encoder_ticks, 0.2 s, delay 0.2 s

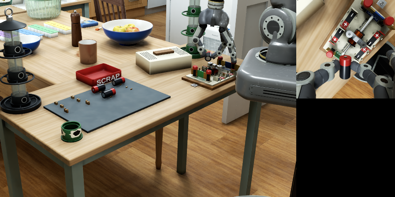R joints 26 12 -20 134 2 39 104, 340 -255 883, 6 1 -100, -98 -18 -6, 18, tips 0 -22 175, 30 94 177, 0 19 178, -30 97 175. Torso joints 701. Base. Camera -20 1280 1403, 34 -84 -42, -93 -37 1
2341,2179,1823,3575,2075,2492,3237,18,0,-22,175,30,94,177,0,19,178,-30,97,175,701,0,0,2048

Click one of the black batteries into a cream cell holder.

2409,2207,1735,3600,2171,2430,3373,3,0,0,165,30,94,177,0,-17,159,-30,96,176,700,0,0,2048
